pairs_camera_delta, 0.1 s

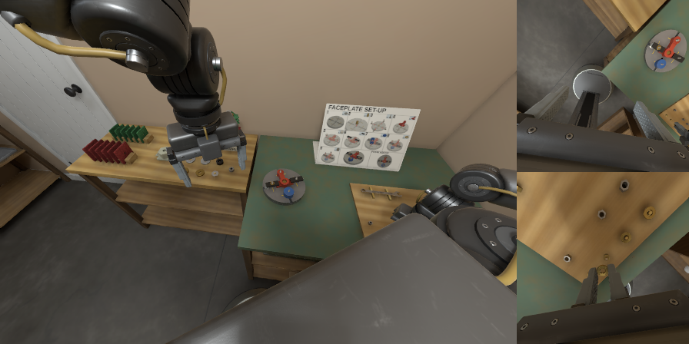R 486 216 604, 0 65 76, 73 52 -45, 18. L -93 -1 375, 0 66 76, 92 -30 26, 110. Base. Camera 672, 0 -66 -76

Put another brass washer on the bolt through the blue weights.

R: position x=-35 y=-28 z=-3 rotation rx=-0.1 ry=+0.0 rz=-0.1 grip=-18 | L: position x=+0 y=+0 z=+0 | base forward=+0 left=+0 turn_left=+0.0
